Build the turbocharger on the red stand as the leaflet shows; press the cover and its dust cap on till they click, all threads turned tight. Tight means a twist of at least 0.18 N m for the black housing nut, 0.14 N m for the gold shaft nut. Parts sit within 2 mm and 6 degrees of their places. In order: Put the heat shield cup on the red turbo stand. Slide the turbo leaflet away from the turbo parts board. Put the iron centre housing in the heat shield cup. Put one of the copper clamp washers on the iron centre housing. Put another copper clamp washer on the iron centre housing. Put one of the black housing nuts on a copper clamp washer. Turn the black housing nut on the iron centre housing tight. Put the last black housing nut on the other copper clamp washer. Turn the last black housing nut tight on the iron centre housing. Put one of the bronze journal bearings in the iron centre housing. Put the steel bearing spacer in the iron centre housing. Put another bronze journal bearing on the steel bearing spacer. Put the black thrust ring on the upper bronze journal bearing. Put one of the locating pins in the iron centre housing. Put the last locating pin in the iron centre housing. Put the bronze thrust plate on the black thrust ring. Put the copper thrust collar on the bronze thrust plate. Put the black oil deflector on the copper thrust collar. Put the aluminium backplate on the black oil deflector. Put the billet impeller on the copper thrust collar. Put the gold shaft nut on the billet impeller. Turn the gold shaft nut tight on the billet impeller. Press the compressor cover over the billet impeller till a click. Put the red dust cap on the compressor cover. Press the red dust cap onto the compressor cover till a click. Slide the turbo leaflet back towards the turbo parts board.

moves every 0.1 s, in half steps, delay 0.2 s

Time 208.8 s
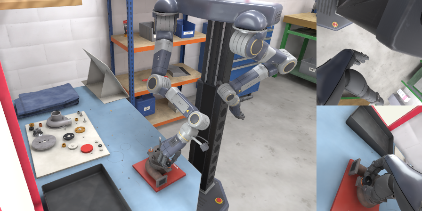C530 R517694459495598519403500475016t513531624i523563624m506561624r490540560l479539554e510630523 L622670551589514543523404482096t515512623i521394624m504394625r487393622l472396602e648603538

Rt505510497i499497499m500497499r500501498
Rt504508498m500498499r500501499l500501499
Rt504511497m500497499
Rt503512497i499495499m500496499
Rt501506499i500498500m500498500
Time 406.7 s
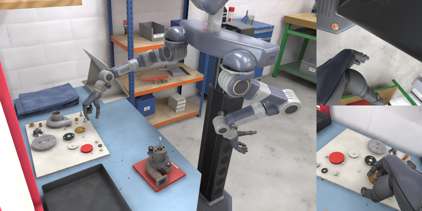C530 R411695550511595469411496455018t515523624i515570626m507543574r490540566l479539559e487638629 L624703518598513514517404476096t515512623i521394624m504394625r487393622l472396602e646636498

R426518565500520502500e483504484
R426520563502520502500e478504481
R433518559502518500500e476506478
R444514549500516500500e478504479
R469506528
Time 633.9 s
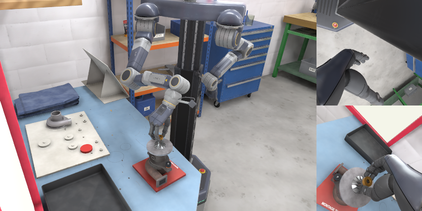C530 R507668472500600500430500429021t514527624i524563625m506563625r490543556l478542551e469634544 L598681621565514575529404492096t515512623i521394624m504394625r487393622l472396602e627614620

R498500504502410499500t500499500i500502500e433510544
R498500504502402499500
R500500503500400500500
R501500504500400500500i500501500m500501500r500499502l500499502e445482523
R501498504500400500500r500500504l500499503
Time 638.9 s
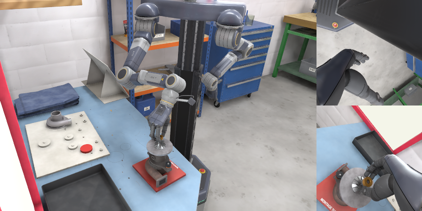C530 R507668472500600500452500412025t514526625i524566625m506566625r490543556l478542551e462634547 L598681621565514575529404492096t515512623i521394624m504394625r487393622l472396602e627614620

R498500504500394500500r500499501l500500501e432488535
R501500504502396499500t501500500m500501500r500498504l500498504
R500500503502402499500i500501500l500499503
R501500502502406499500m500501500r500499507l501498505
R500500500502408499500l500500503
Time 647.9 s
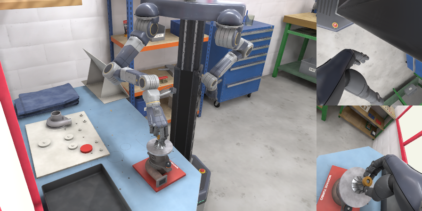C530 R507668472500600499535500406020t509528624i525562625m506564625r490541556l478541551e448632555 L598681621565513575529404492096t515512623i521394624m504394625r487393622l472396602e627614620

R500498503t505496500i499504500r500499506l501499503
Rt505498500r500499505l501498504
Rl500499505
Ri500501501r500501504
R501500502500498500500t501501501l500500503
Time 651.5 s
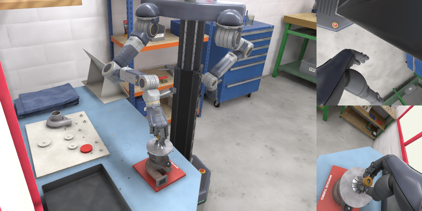C530 R507668472500600500536500407014t508531623i526559625m507561625r490541557l478542552e447631555 L598681621565513575529404492096t515512623i521394624m504394625r487393622l472396602e627614620

Rt512528489i496486494m500486494r500501499
Rt504510497i498494498m501497498r501500500
R504498502t498499500i500499500m501503501l500500501
Rt498497500i500501500m501505501r500499501l500500501
Rt499497500i500502500m501505501
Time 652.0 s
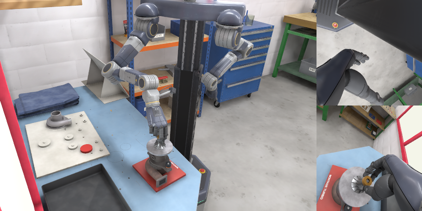C530 R506668472500600500536500407015t509530623i526561626m504560624r491542556l478542551e447631555 L598681621565513575528404492096t515512623i521394624m504394625r487393622l472396602e627614620

Rt500496500i500503499m501505500
Rt504492500i499510499m501508500r500500503l501498502
Rt506494501m501506500r500499504l500499503
Ri498507500l501498506
Rt503500500i499502500r500499506
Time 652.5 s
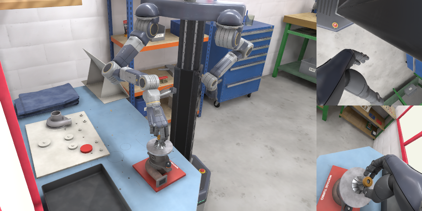C530 R507668472500600500536500407033t511522624i525569625m506570625r490541559l478540553e447631554 L598681621565514575529404492096t515512623i521394624m504394625r487393622l472396602e627614620

Rt502501500l501499504
Rr499501503
Rr500500502
Rr500500501l500500501
Rr500500501
Rt500504500i500497500m500496500
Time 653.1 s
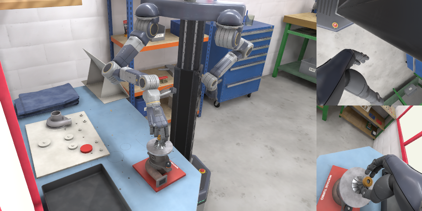C530 R507668472500600500536500407034t515522624i524571625m506571625r490540566l479539559e447631554 L598681621565514575529404492096t515512623i521394624m504394625r487393622l472396602e627614620

R498498501t500505500i500496500m500495500
Ri500496500m500495500
Rt500504500i500496500m500495500
R500498503t500504500i500496500m500495500
Rt500499500i500496500m500495500
Ri500496500m500498500
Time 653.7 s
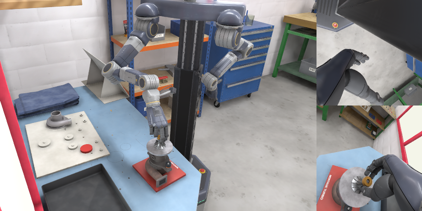C530 R507668472500600500536500407023t515527624i524566625m506564625r490540566l479539560e447631554 L598681621565514575529404492096t515512623i521394624m504394625r487393622l472396602e627614620

Ri500496501m500500499
Ri500495500
R500498503500504500500t501507499i499497499m500496499
R500498503500516500500t502520495i498492497m500490497r500500497l500500498
R500498503500528500500t502521494i498492496m499489496l501500497
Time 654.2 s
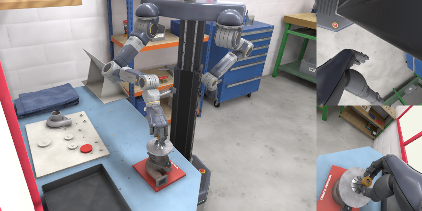C530 R507668472500600500535500406022t515526624i524562626m506563625r490540566l479539560e447631554 L598681621565513575529404492096t515512623i521394624m504394625r487393622l472396602e627614620

R500498503500520500500t502521493i498490496m499489495r500500497
R500498503500508500500t503522493i498490496m499488495r500500497l501501497
Rt504523492i498489496m500487494r500500497
Rt505526490i498487495m500485493r500500497l500500498
R498498501498502501500t505530487i497485494m499483492r500500497l500500498
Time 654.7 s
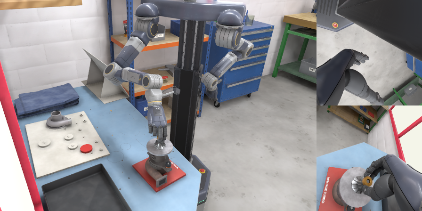C530 R507668472500600500521500402017t513530624i524561625m506562625r490540562l479540556e449633554 L598681621565514575529404492096t515512623i521394624m504394625r487393622l472396602e627614620

R500498503498516501500t505527489i497487495m499485493l500500498
R500498503500528500500t504522492i497489496m499487494r500501497l500501498
R498498501500520500500t505525491i497487496m500486494l500501498
R498498501500508500500t507528489i497486495m500485493
Rt508530488i497485494m500484492r499501499l500501499
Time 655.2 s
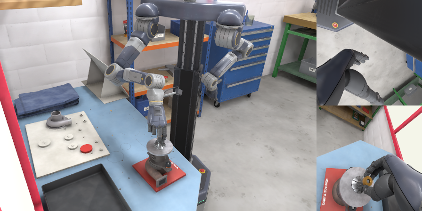C530 R507668472500600500509500400016t512530624i524561625m506561625r490540558l479540553e451634554 L598681621565514575529404492096t515512623i521394624m504394625r487393622l472396602e627614620

Rl500501499
R498498501500504500500r500501499
R500498503500516500500r500502499
R500498503500528500500e512498489
R500498503500522500500t510530487m498483491
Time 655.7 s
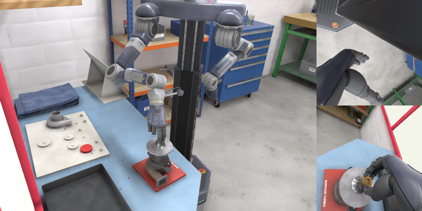C530 R507668472500600500505500400016t512530624i524560625m507561625r490542556l478542551e452634553 L598681621565514575529404492096t515512623i521394624m504394625r487393622l472396602e627614620

hold
hold
Rt510523492i497490496m499487494
Rt503508498i499497499m500495498
Rt500499500i500501500m501501500
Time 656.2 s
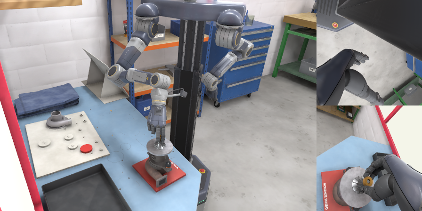C530 R507668472500600500493500400016t510530623i524560625m506562625r490543556l478542551e453634552 L598681621565514575529404492096t515512623i521394624m504394625r487393622l472396602e627614620

Rt500498500i500502500m501502500
Rt501497500i500503500m500503500
Rt501496500i500503500m500504500
Rt503493500i500508500m500507500r500498504l501498502
Rt503495501i499509500l501497503
Rt503497501i499506500r500498507l500499504
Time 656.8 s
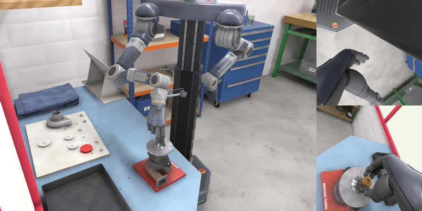C530 R507668472500600500492500400027t511525623i525566625m507568625r490543557l478541551e453634552 L598681621565514575529404492096t515512623i521394624m504394625r487393622l472396602e627614620

Rt502500500r500500504l500499503
Rt502500500r500500504
Rl500500502
Rr500500502
Rr500500502l501500502
Rl501500502
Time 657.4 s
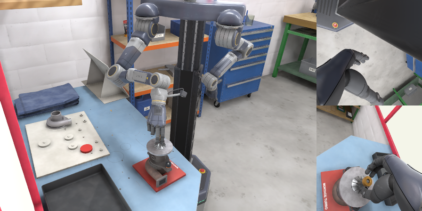C530 R507668472500600500493500400035t515522624i524572625m507571625r490541565l478539557e453634552 L598681621565514575529404492096t515512623i521394624m504394625r487393622l472396602e627614620

Rt500499500i500501500m499502500r500499501
Rl500500502
R500494503
R500478503i500501500
R495460504
R478454514
R459456528
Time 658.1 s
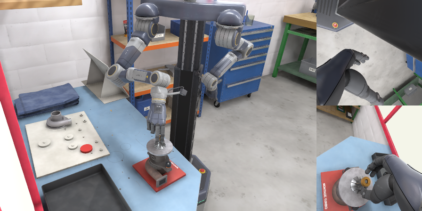C530 R506663472500600500492500400037t515521624i524573625m506573625r490540566l479539560e453632551 L598681621565514575529404492096t515512623i521394624m504394625r487393622l472396602e627614620

R457464529
R465476523
R481488514
hold
hold
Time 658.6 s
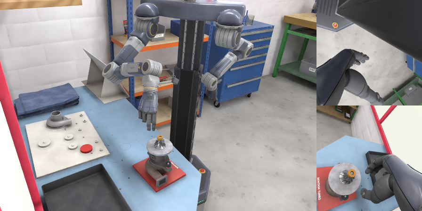C530 R497655478500600500493500400037t515521624i524573625m506573625r490540566l479539560e447633556 L597681621565514575528404493096t515512623i521394624m504394625r487393622l472396602e627614620

hold
hold
R494500502501500502500
R481506501504498502500
R461514501508498504500e483492510
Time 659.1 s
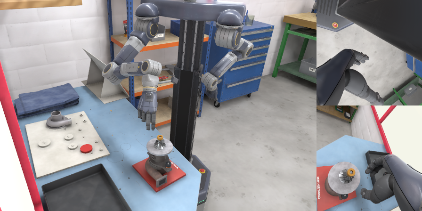C530 R497656478499600501493501400037t515521624i524573625m506573625r490540566l479539560e447632556 L598681621565514575529404492096t515512623i521394624m504394625r487393622l472396602e627614620

R441522501512496506500e476492515
R420530502516494505500e474494522
R400534506518494504500e469494528
R383538514520494503500e464492536
R370540526520492500500e462492543
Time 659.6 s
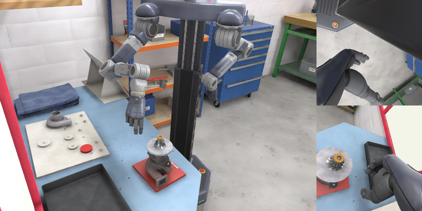C530 R478663478495599513497513401037t515521624i524573625m506573625r490540566l479539560e440631561 L598681621565514575529404492096t515512623i521394624m504394625r487393622l472396602e627614620

R358540537520492497500e462490550
R350538546518492494500e463490554
R345536559513492491500e463490562
R343534573508492487500e467490569
R343528583502494486500e472488573
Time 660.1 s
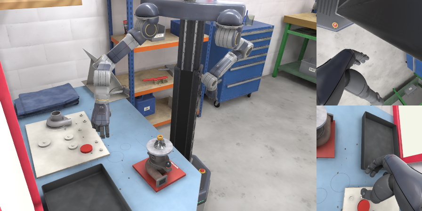C530 R438674490498595530505530405037t515521624i524573625m506573625r490540566l479539560e430628576 L597681621565514575529404493096t515512623i521394624m504394625r487393622l472396602e627614620

R347524595495498486500e476488575
R354522605489500488500e482488577
R362518613485500493500e487488577
R373514618480502497500e493488575
R386510618478506501500e498490571
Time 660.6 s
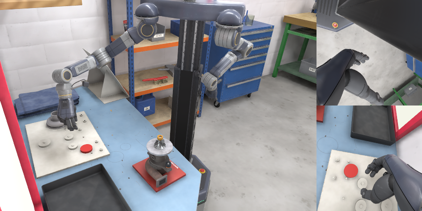C530 R396681517509597524510523403037t515521624i524573625m506573625r490540566l479539560e424625596 L597681621565513575528404492096t515512623i521394624m504394625r487393622l472396602e627614620

R398506617479508505500e501490566
R412506614482508509500e504492559
R427504606484510509500e508492551
R441502593487510509500e508494541
R456500575490508510500e508496534
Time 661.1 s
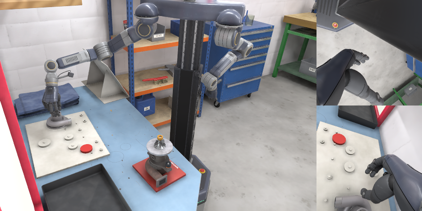C530 R369684548506600505502505400037t515521624i524573625m506573625r490540566l479539560e425622614 L597681621565514575528404493096t515512623i521394624m504394625r487393622l472396602e627614620

R470498557493506508500e506496525
R482498536496504505500e503496515
R492498516
hold
hold
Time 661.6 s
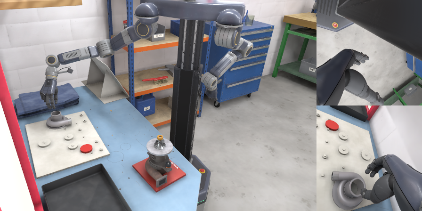C530 R360684562500600498496498400037t515521624i524573625m506573625r490540566l479539560e426621620 L597681621565514575528404493096t515512623i521394624m504394625r487393622l472396602e627614620

hold
hold
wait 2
R503498498
R505498496
R504500499
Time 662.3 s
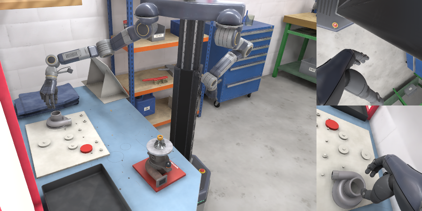C530 R360684561500600498497498400037t515521624i524573625m506573625r490540566l479539560e426621620 L597681621565514575528404493096t515512623i521394624m504394625r487393622l472396602e627614620

hold
hold
R502514499t500494500i500505500m500505500
R502528499498500501500t500486500i500513500m500514500
R502532499t500484500i500515500m500515500
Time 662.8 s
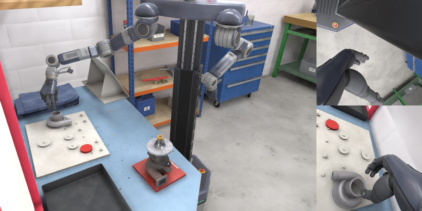C530 R360685561500600498497498400039t515520624i524574625m506574625r490540566l479539560e426622619 L597681621565514575528404493096t515512623i521394624m504394625r487393622l472396602e627614620

R501528502
R501516502
hold
hold
hold
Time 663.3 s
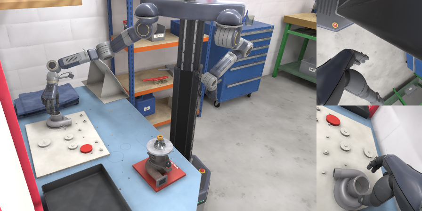C530 R360691561500600498497498400070t514504624i524589625m506589625r490540566l479539560e427624617 L597681621565514575528404493096t515512623i521394624m504394625r487393622l472396602e627614620

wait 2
R503514500t501502500i500499500m500499500
R501532502501498502500
R501534502
R501528502
R501522502
R503516500
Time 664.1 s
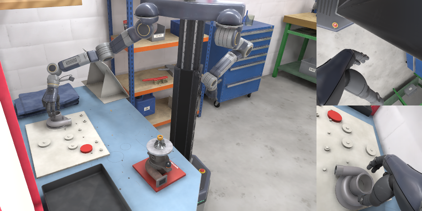C530 R360698562499600498498498400068t515506624i524588625m506588625r490540566l479539560e426625613 L597681621565514575528404493096t515512623i521394624m504394625r487393622l472396602e627614620

R503510500
R503504500
R502500499
hold
hold
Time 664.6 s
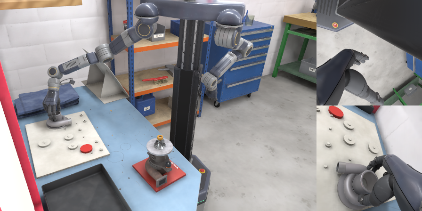C530 R360701562499600498498498400068t515506624i524588625m506588625r490540566l479539560e426626611 L597681621565514575528404493096t515512623i521394624m504394625r487393622l472396602e627614620

hold
Rt500506500i500494500m500495500
hold
Ri500494500m500495500
Rt500505500i500495500m500495500
Rt500504500i500495500m500495500
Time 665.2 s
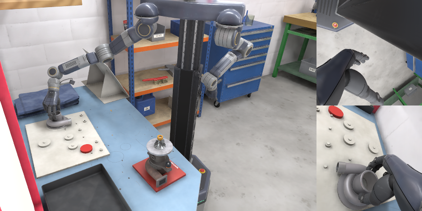C530 R360701562499600498498498400057t515511624i524583625m506583625r490540566l479539560e426626611 L597681621565514575528404493096t515512623i521394624m504394625r487393622l472396602e627614620

Rt499500500i500495500m500495500
Ri500495500m500495500
Rt500507500i499497500m500497499
Rt502524497i499491499m500491498r500501498l500500498
Rt503539490i498485497m500485495r500500497l501500497
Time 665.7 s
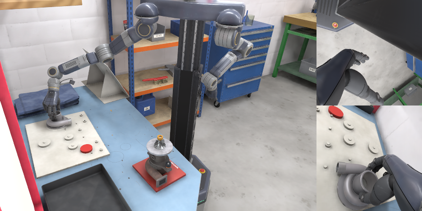C530 R360701562499600498498498400051t515511624i524577625m506578625r490540566l479539560e426626611 L597681621565514575528404493096t515512623i521394624m504394625r487393622l472396602e627614620

Rt504541488i498482496m500482494
R503494500t503541487i498479495m500480493r500500497l501501497
R502490499r500500497
R502486499l500500498
R502484499m499479494r500500497l500500498
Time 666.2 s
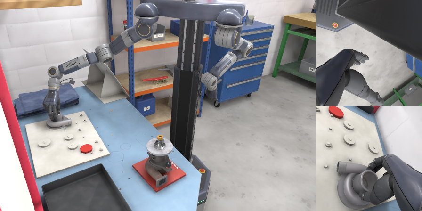C530 R360701562500600498497498400047t515515624i524577625m506578625r490540561l479540556e426626611 L597681621565513575528404493096t515512623i521394624m504394625r487393622l472396602e627614620

R503486500
R501472502r500501497l500501498
R501446502e498486531
R503426500e498480538
R506418501r500501498l500501498e497478537
